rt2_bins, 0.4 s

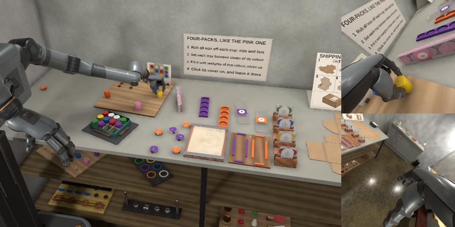R 494 -341 1317, 0 0 -100, 100 0 0, 96, tips 17 -13 122, 29 106 123, 6 107 125, -18 107 121. L 519 718 856, 11 9 -99, -71 -69 -14, 16, tips 16 -23 123, 25 -68 125, 6 -44 70, -13 -40 62. Base. Camera 935 -900 1883, -17 79 -58, 98 19 -3

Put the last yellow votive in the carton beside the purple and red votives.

0 128 128 128 128 128 128 0 128 128 128 128 128 128 128 128 128 128 128 128 122 118 162 126 129 128 252 128 128 128 128 128 128 128 128 125 128 127 125 128 128 128
